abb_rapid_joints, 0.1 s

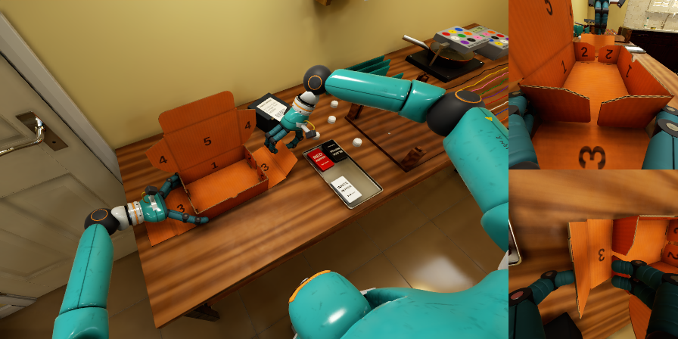R joints 76 61 -64 78 108 -74 -59, 545 -212 76, 1 42 -91, 3 91 42, 46, tips 0 -32 129, 12 31 130, -12 32 131. L joints 59 36 -42 49 132 -73 -4, 566 84 35, -2 -95 -31, -100 2 1, 126, tips 0 90 136, 12 -87 138, -12 -84 140. Torso joints 481. Base. Camera 188 101 631, 49 -30 -82, -54 -84 -1
T_ROB_R: MoveAbsJ [76.4,60.7,-64.3,77.7,107.9,-73.8,-59.2], vmax, fine, tool0;
T_ROB_R: g_MoveTo 45.7;
T_ROB_R: Set_thumb [0.0,-31.5,129.2];
T_ROB_R: Set_index [11.5,30.9,130.5];
T_ROB_R: Set_middle [-11.5,31.6,131.1];
T_ROB_L: MoveAbsJ [58.6,35.8,-41.8,48.6,132.0,-73.3,-3.6], vmax, fine, tool0;
T_ROB_L: g_MoveTo 126.1;
T_ROB_L: Set_thumb [0.0,89.8,135.8];
T_ROB_L: Set_index [11.5,-86.8,138.4];
T_ROB_L: Set_middle [-11.5,-83.6,140.3];
Set_torso [480.7];
Set_base [0.0,0.0,0.0];

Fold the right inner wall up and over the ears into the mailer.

T_ROB_R: MoveAbsJ [77.1,59.8,-62.5,78.2,111.0,-73.1,-58.0], vmax, fine, tool0;
T_ROB_R: g_MoveTo 44.0;
T_ROB_R: Set_thumb [0.0,-30.6,129.7];
T_ROB_R: Set_index [11.5,31.1,130.5];
T_ROB_R: Set_middle [-11.5,31.3,131.0];
T_ROB_L: MoveAbsJ [58.6,35.8,-41.9,48.9,131.9,-73.0,-3.4], vmax, fine, tool0;
T_ROB_L: Set_thumb [0.0,89.6,136.3];
T_ROB_L: Set_index [11.5,-85.8,139.1];
T_ROB_L: Set_middle [-11.5,-84.6,140.3];
Set_base [0.0,-0.1,0.0];
